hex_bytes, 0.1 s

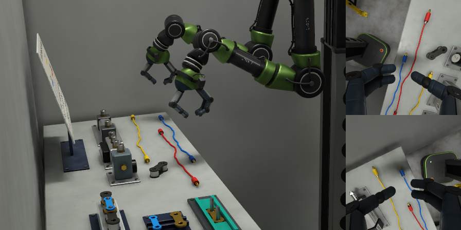R -77 502 2181, 2 99 11, 99 0 -11, 28, tips 0 -23 129, 12 22 131, -12 22 131. L 33 502 1703, 5 99 -9, -92 1 -40, 27, tips 0 23 129, 12 -22 131, -12 -22 131. Base. Camera 648, -2 28 96, 100 6 0

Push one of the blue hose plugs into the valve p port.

7F3800872800800800C6C8008008008008008008008008007F480386E800800800C78800800800800800800800800800800800800
